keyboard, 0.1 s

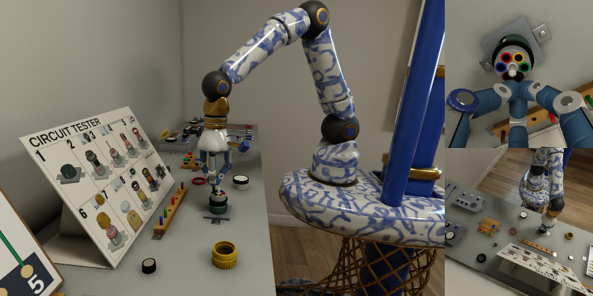R -16 291 646, -1 100 -1, -92 -1 -40, 0, tips 0 -7 146, 4 2 146, -7 3 146. Base. Camera 390, 1 29 96, 100 -3 0

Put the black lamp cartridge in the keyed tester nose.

> f3 index 1 0 0
